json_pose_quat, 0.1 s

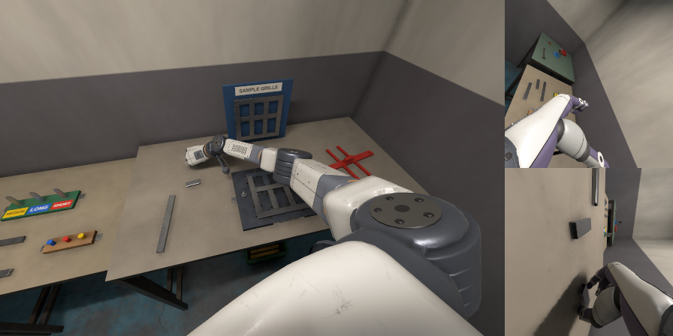R 775 -203 13, 73 -9 -68, 12 99 0, 22, tips 15 21 124, 15 73 126, 6 43 74, -10 41 66, -22 39 59. L 572 183 463, 85 -51 -10, -48 -85 20, 96, tips 15 12 123, 21 -106 124, 4 -106 125, -13 -107 122, -28 -104 102. Base. Head -37 48. Camera 113 -47 644, 54 -40 -74, -60 -80 0
{"right": {"position": [0.775, -0.203, 0.013], "rotation": [0.399, 0.057, 0.915, -0.023], "gripper": 0.022, "thumb": [0.015, 0.021, 0.124], "index": [0.015, 0.073, 0.126], "middle": [0.006, 0.043, 0.074], "ring": [-0.010, 0.041, 0.066], "little": [-0.022, 0.039, 0.059]}, "left": {"position": [0.572, 0.183, 0.463], "rotation": [0.242, 0.732, -0.125, 0.625], "gripper": 0.096, "thumb": [0.015, 0.012, 0.123], "index": [0.021, -0.106, 0.124], "middle": [0.004, -0.106, 0.125], "ring": [-0.013, -0.107, 0.122], "little": [-0.028, -0.104, 0.102]}, "base": [0.000, 0.000, 0.000], "head": [-0.641, 0.836]}

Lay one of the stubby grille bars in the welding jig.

{"right": {"position": [0.775, -0.203, 0.012], "rotation": [0.398, 0.057, 0.915, -0.024], "gripper": 0.013, "thumb": [0.015, 0.027, 0.124], "index": [0.015, 0.065, 0.126], "middle": [0.006, 0.044, 0.074], "little": [-0.022, 0.040, 0.059]}, "head": [-0.639, 0.836]}
